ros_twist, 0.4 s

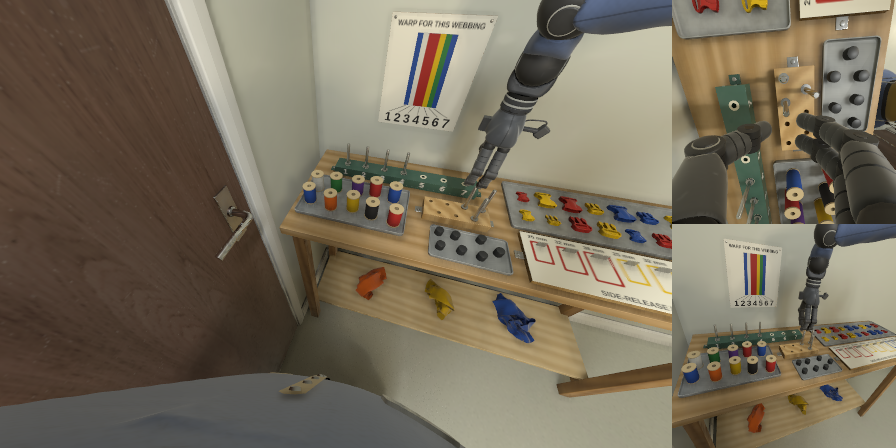R 736 -209 142, 0 1 -100, -99 16 0, 30, tips 0 -27 176, 15 25 178, -15 26 178. Base. Camera 130 15 541, 63 19 -76, 28 -96 -1

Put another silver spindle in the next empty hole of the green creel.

twist: {linear: {x: -0.003, y: -0.005, z: -0.003}, angular: {x: 0.01, y: -0.01, z: 0.00}}
gripper: {position: 0.031}
thumb: {thumb_x: 0.000, thumb_y: 0.000, thumb_z: 0.000}
index: {index_x: 0.000, index_y: 0.000, index_z: 0.000}
middle: {middle_x: 0.000, middle_y: 0.000, middle_z: 0.000}
cmd_vel: {linear: {x: 0.000, y: 0.000}, angular: {z: 0.000}}
